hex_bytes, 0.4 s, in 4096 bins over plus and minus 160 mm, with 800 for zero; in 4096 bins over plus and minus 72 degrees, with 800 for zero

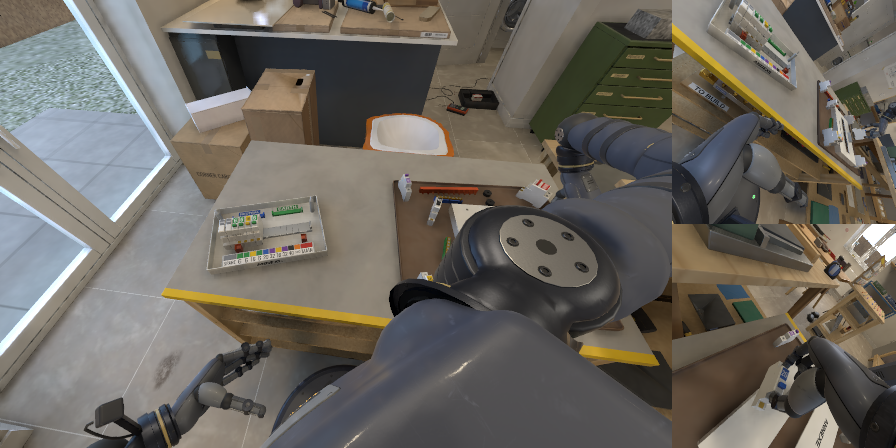R 587 505 404, 1 100 0, 37 -1 -93, 25, tips 15 18 124, 15 73 125, 7 43 66, -10 41 58, -21 40 53. L -133 518 56, 98 18 9, 16 -42 -89, 96, tips 15 12 123, 21 -106 124, 4 -106 125, -13 -107 122, -28 -104 102. Base. Head -43 53. Camera 634, 0 79 61, 100 0 0

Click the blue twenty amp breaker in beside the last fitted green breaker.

4993856EB808800564E4E80080080080080080080080E7D580280C7EE7FB80A7F1800800800800800800000800800800800800800800800800800800800800800800800800800800800
